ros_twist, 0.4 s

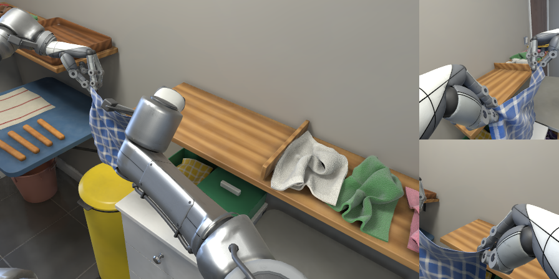R 570 -64 1206, 16 53 -83, 88 30 37, 0, tips 18 44 133, 27 52 135, 6 47 134, -12 47 60. L 546 159 1205, 3 -54 -84, -83 46 -32, 0, tips 18 -45 135, 28 -54 136, 8 -52 136, -11 -47 60. Base. Camera 162 -572 1637, 62 51 -60, 67 -74 7

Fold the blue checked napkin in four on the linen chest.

right_twist: {linear: {x: 0.001, y: 0.000, z: -0.099}, angular: {x: 0.00, y: 0.02, z: 0.00}}
right_gripper: {position: 0.000}
right_thumb: {thumb_x: 0.000, thumb_y: 0.000, thumb_z: 0.000}
right_index: {index_x: 0.000, index_y: 0.000, index_z: 0.000}
right_middle: {middle_x: 0.000, middle_y: 0.000, middle_z: 0.000}
right_ring: {ring_x: 0.000, ring_y: 0.000, ring_z: 0.000}
left_twist: {linear: {x: 0.001, y: 0.003, z: -0.101}, angular: {x: 0.02, y: 0.02, z: -0.02}}
left_gripper: {position: 0.000}
left_thumb: {thumb_x: 0.000, thumb_y: 0.000, thumb_z: 0.000}
left_index: {index_x: 0.000, index_y: 0.000, index_z: 0.000}
left_middle: {middle_x: 0.000, middle_y: 0.000, middle_z: 0.000}
left_ring: {ring_x: 0.000, ring_y: 0.000, ring_z: 0.000}
cmd_vel: {linear: {x: 0.000, y: 0.000}, angular: {z: 0.000}}
